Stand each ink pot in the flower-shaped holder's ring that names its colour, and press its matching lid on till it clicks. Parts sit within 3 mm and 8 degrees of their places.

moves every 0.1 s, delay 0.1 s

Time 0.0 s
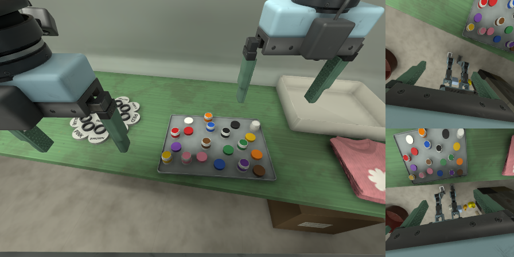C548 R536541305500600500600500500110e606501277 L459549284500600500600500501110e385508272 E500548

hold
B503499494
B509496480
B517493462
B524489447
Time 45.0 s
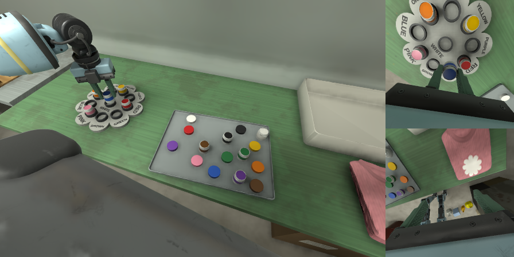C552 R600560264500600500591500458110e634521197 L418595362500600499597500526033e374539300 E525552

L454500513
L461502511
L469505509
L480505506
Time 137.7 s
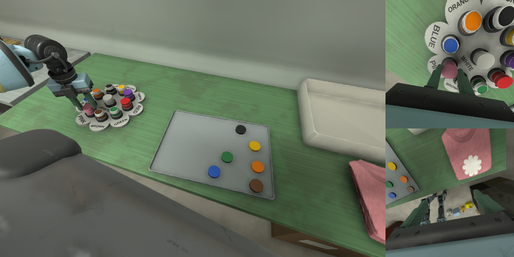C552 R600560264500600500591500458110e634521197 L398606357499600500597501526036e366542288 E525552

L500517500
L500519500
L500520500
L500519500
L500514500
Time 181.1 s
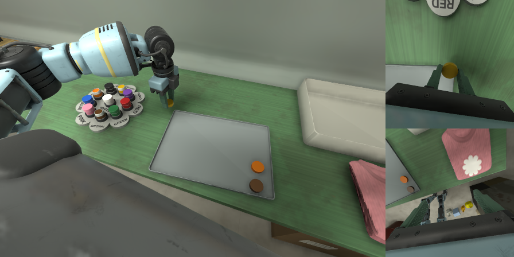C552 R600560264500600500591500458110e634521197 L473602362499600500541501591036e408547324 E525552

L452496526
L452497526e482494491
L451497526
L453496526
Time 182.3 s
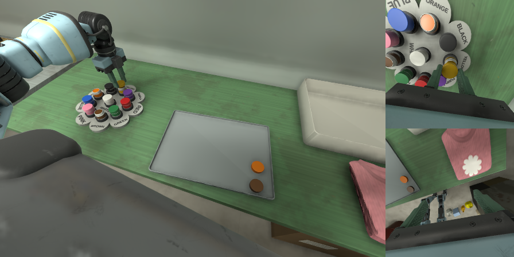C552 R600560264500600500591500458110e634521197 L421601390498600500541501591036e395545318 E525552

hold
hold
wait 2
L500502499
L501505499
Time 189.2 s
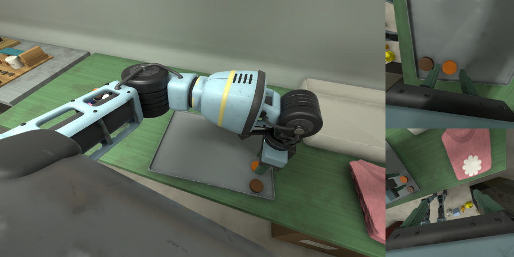C552 R600560264500600500591500458110e634521197 L550609302499600500536500593047e476554320 E525552

hold
hold
hold
L500504500
L500508500
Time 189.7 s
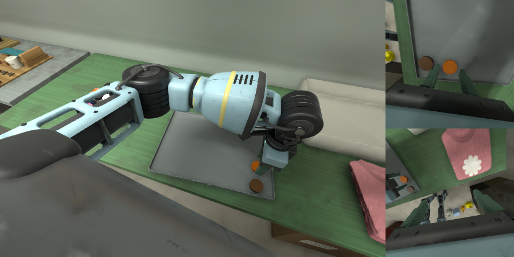C552 R600560264500600500591500458110e634521197 L550610302500600500536500593047e476554320 E525552

L500510500
L500510501
L500508501
L500505500
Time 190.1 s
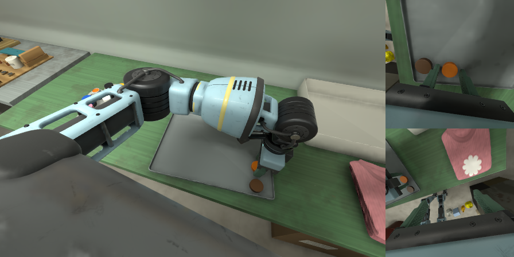C552 R600560264500600500591500458110e634521197 L550614302499600500536500593047e476556319 E525552

hold
hold
L500500500500500500483
hold
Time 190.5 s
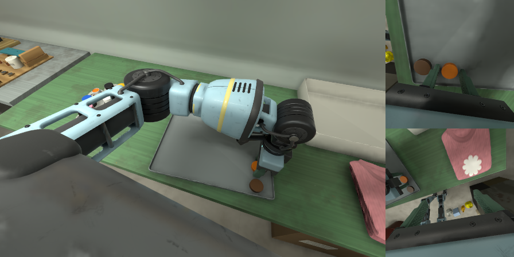C552 R600560264500600500591500458110e634521197 L550615302499600500536500593047e476556319 E525552

hold
hold
L500499500
L499494500500500500492
L498488501
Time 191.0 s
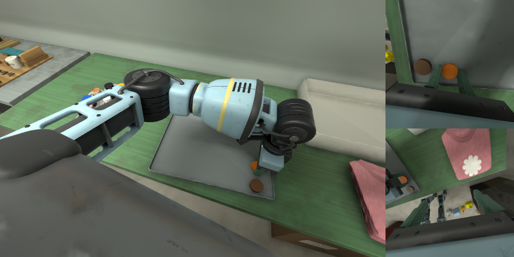C552 R600560264500600500591500458110e634521197 L550614302499600500536500593036e476556319 E525552

L492484505
L483482509500499500500
L471487515500498500500
L460493521500496501500
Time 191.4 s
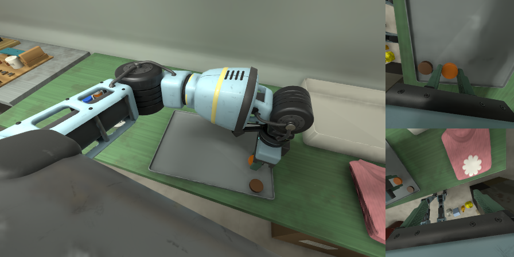C552 R600560264500600500591500458110e634521197 L545607304500600500535500594036e472553322 E525552

L454497525500495501500
L452497526500494500500e449494513
L451497527500494500500
L451497527500494501500
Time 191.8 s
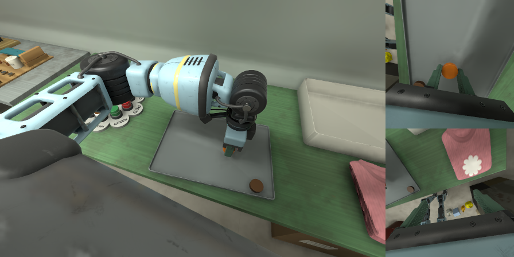C552 R600560264500600500591500458110e634521197 L525606315500600501528500596036e453552328 E525552

L451498526500494501500
L451497526500494500500
L451497526500494500500
L451497526500493501500
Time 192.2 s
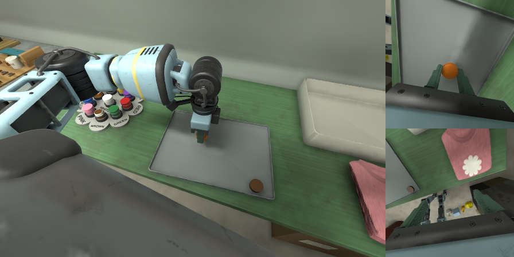C552 R600560264500600500591500458110e634521197 L504605326500600500519500598036e430550329 E525552

L451497526500493501500
L451497526500494500500
L452497526500494500500e457493485
L452497526500494500500e462492484
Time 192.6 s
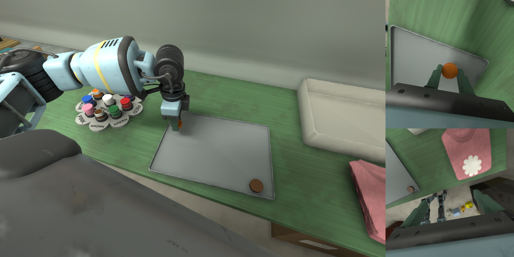C552 R600560264500600500591500458110e634521197 L483603337499600500510500600036e410549324 E525552

L451496527500494501500e464493483
L451497527500494501500e468495483
L452497526500494500500e472495483
L452497526500494500500
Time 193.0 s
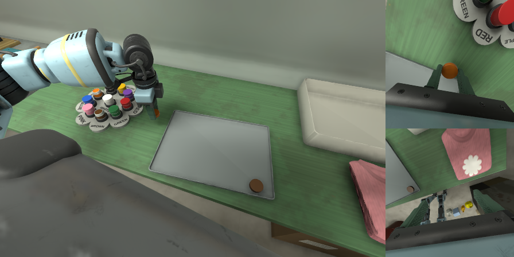C552 R600560264500600500591500458110e634521197 L462602348499600500501500600036e394546317 E525552

L452497526500493500500
L451497526500493500500
L451497526500494500500
L451498527500494501500
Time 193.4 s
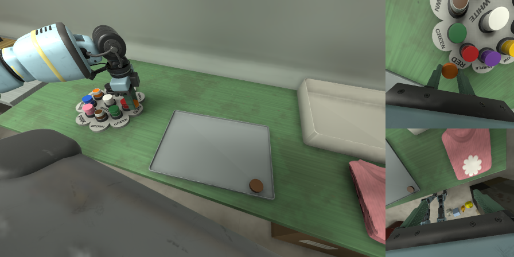C552 R600560264500600500591500458110e634521197 L444601357499600499492501600036e384545310 E525552

L451498527501494501500
L452498526501494500500
L451498526500494500500
L452498526500494500500
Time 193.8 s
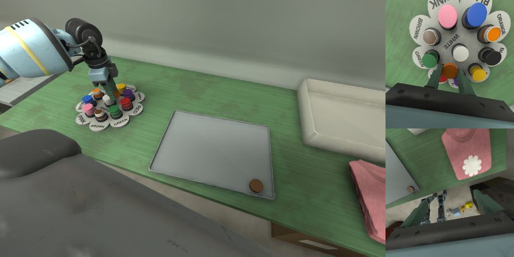C552 R600560264500600500591500458110e634521197 L420600370499600499482500598036e380544305 E525552

L456499524501494501500e502496503
L460500522501494501500
L469502518501495500500
L476506513500495500500
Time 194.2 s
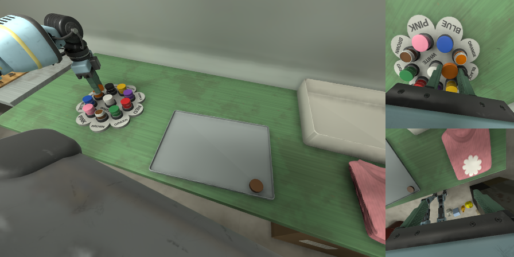C552 R600560264500600500591500458110e634521197 L401600380499600500473500596036e380544306 E525552

L485505508
L492503505
hold
L500501501500499500500
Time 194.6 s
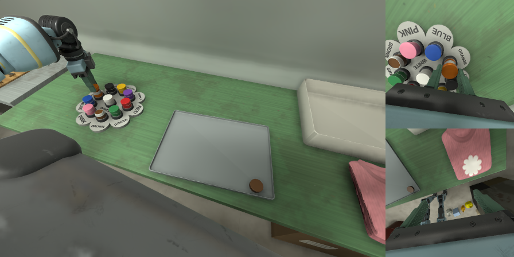C552 R600560264500600500591500458110e634521197 L395602383499600499470500595036e382544308 E525552

L500500500
hold
hold
L501502500
L501505500
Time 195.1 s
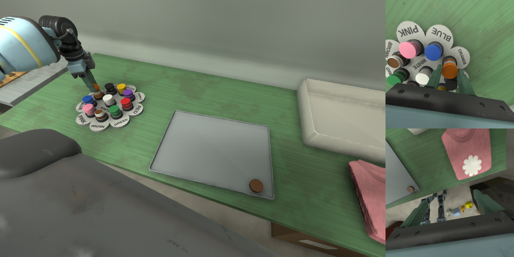C552 R600560264500600500591500458110e634521197 L395602383499600499469500595036e382544308 E525552

L501508500
L500510500
L500511500
L500511500
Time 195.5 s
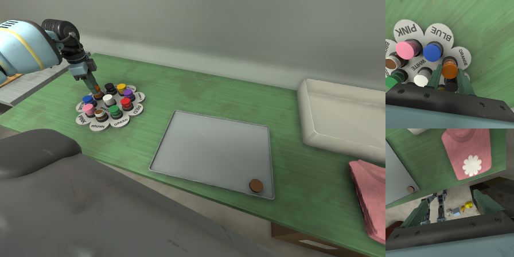C552 R600560264500600500591500458110e634521197 L395604383499600499469500595036e382545308 E525552

L500511500
L500515500
L500517500
L500519500
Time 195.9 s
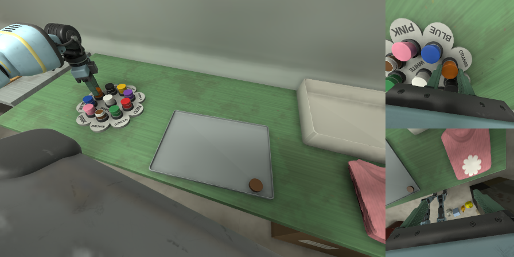C552 R600561265500600500591500458110e634521198 L395606384499600500469500595036e382546309 E525552

L500520500
L500519500
L500514500
L500508500
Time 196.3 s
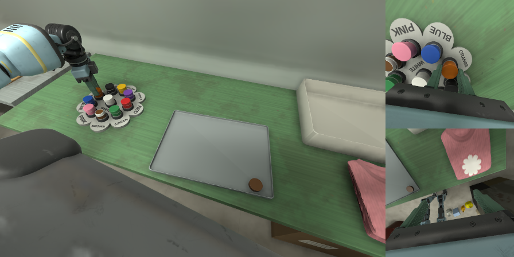C552 R600561265500600500591500458110e634521198 L395606384499600500469500595036e383546309 E525552

L500502500
L500497500
L500495500
L500495500
